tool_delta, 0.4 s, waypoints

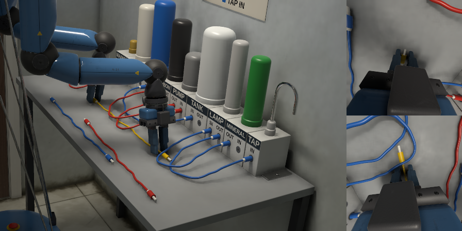R 17 669 1359, 14 97 -21, -84 0 -54, 22. L -224 669 1725, -16 97 20, 79 0 61, 22. Base. Camera 684, 3 38 92, 100 -9 0

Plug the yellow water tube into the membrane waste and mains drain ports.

R513500504500500500478 L500500501500500500479 B500500500
